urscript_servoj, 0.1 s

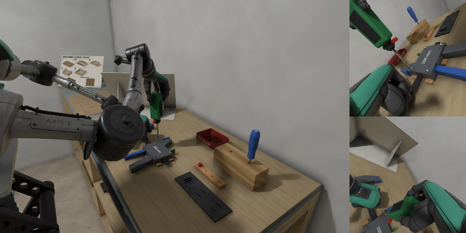R joints 67 9 -55 86 40 -83 25, 541 76 238, 3 -2 -100, 84 54 1, 36, tips 15 21 124, 21 71 125, 4 71 125, -13 71 121, -27 66 109. L joints 62 57 -89 102 41 -19 32, 514 133 41, 23 -17 -96, -75 60 -28, 0, tips 21 -44 81, 17 -51 125, 6 -43 74, -10 -40 66, -22 -38 59. Torso joints 340. Base. Camera 190 -630 508, 49 77 -40, 84 -53 0
servoj([1.1648, 0.1557, -0.9558, 1.5010, 0.7058, -1.4473, 0.4418]) # right
rq_move(160) # right
set_thumb([0.015, 0.021, 0.124]) # right
set_index([0.021, 0.071, 0.125]) # right
set_middle([0.004, 0.071, 0.125]) # right
set_ring([-0.013, 0.071, 0.121]) # right
set_little([-0.027, 0.066, 0.109]) # right
servoj([1.0853, 0.9963, -1.5575, 1.7758, 0.7165, -0.3272, 0.5521]) # left
rq_move(255) # left
set_thumb([0.021, -0.044, 0.081]) # left
set_index([0.017, -0.051, 0.125]) # left
set_middle([0.006, -0.043, 0.074]) # left
set_ring([-0.010, -0.040, 0.066]) # left
set_little([-0.022, -0.038, 0.059]) # left
set_torso([0.340])
set_base([0.000, 0.000, 0.0000])

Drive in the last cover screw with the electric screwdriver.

servoj([1.1607, 0.1546, -0.9586, 1.4783, 0.7085, -1.4372, 0.4296]) # right
rq_move(200) # right
set_thumb([0.018, 0.061, 0.109]) # right
set_index([0.020, 0.048, 0.118]) # right
set_middle([0.005, 0.059, 0.121]) # right
set_ring([-0.012, 0.066, 0.120]) # right
servoj([1.0866, 0.9850, -1.5695, 1.7577, 0.7264, -0.3270, 0.5440]) # left
set_thumb([0.022, -0.044, 0.081]) # left
set_index([0.016, -0.055, 0.126]) # left
set_ring([-0.010, -0.039, 0.066]) # left
set_base([0.000, 0.000, 0.0001])
